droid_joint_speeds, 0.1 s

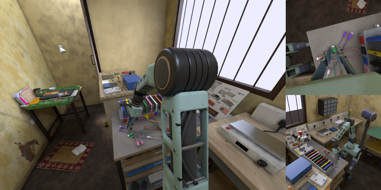R joints 14 17 11 109 16 58 -104, 464 52 896, -2 29 -96, 100 4 0, 20. Torso joints 227. Base. Camera 7 107 1391, 83 -28 -48, -31 -95 0

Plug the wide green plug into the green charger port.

[0.00, 0.02, 0.00, 0.00, 0.00, -0.02, -0.01, 0.86, 0.000, 0.000, 0.000, 0.00]
